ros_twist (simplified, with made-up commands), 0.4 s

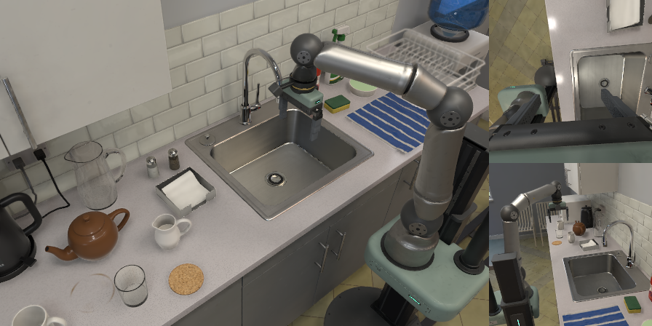R 267 -319 1264, 0 0 -100, 0 -100 0, 110. Base. Camera 956 313 1983, -46 -57 -68, -78 62 1

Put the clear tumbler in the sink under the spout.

twist: {linear: {x: 0.000, y: 0.000, z: 0.000}, angular: {x: 0.00, y: 0.00, z: 0.00}}
gripper: {position: 0.110}
cmd_vel: {linear: {x: 0.155, y: 0.000}, angular: {z: 0.000}}
